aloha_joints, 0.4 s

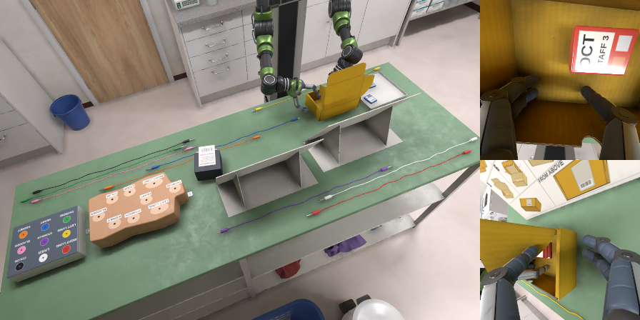R joints 20 1 80 83 -92 55, 532 -167 108, 47 57 -67, 10 -79 -61, 69, tips 0 -43 146, 12 42 146, -12 42 147. L joints -21 3 83 38 -71 101, 466 13 20, 8 1 -100, -1 -100 -1, 65, tips 0 41 146, 12 -41 147, -12 -41 147. Torso joints 787. Base. Camera 1401 -783 1078, -57 14 -81, 36 93 -9
[-0.359, 0.053, 1.443, 0.655, -1.236, 1.755, 0.52, 0.000, 0.041, 0.146, 0.012, -0.041, 0.147, -0.012, -0.041, 0.147, 0.353, 0.022, 1.394, 1.441, -1.600, 0.967, 0.54, 0.000, -0.043, 0.146, 0.012, 0.042, 0.146, -0.012, 0.042, 0.147, 0.787, 0.000, 0.000, 0.000]

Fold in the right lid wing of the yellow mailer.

[-0.365, 0.054, 1.405, 0.650, -1.207, 1.741, 0.54, 0.000, 0.046, 0.146, 0.012, -0.041, 0.147, -0.012, -0.038, 0.148, 0.024, -0.205, 1.749, 1.159, -0.906, 1.046, 0.57, 0.000, -0.046, 0.146, 0.012, 0.043, 0.146, -0.012, 0.043, 0.147, 0.786, 0.000, 0.000, 0.000]
